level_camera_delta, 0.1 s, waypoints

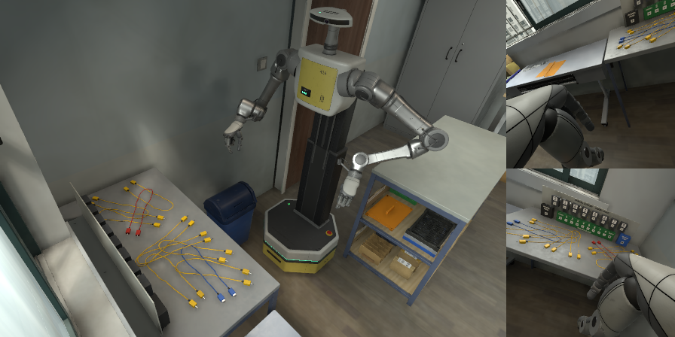R -55 917 1359, 14 97 -21, -82 0 -57, 17, tips 15 27 134, 16 74 135, 7 47 80, -11 44 71. L 458 1027 1092, -17 98 5, 30 0 95, 17, tips 15 -27 134, 16 -74 136, 7 -47 80, -11 -43 72. Base. Camera 1146, 3 61 79, 100 -4 0

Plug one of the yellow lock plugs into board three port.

R501499504500500500501t500500500i499500500m500500500r500499500 L500498503500500499500t500500500i500499500m500500500r500500499 B513511493
